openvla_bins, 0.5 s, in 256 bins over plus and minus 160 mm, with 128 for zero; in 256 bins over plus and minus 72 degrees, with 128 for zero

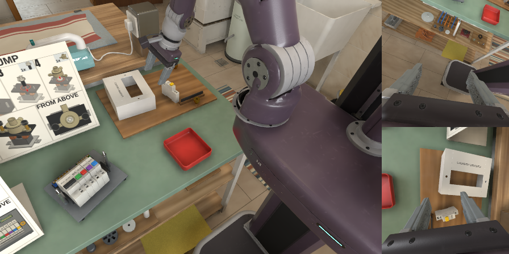R -121 -181 822, -41 59 70, -67 -72 21, 62. L 172 368 300, -47 14 87, 69 -56 47, 94. Base. Camera 1489, 5 -66 -75

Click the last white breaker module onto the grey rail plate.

148 112 161 126 145 115 169 128 128 128 128 128 128 255 128 128 128
